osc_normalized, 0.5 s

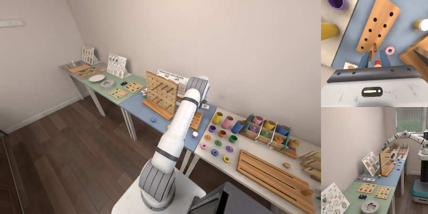R 165 -676 131, 0 1 -100, 74 67 1, 32. Base. Head -51 42. Camera -24 85 790, 47 -57 -67, -78 -63 0

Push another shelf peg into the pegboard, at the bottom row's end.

[0.003, 0.005, -0.073, 0.000, 0.000, 0.000, 0.42, 0.000, 0.000, 0.000, 0.000, 0.000]
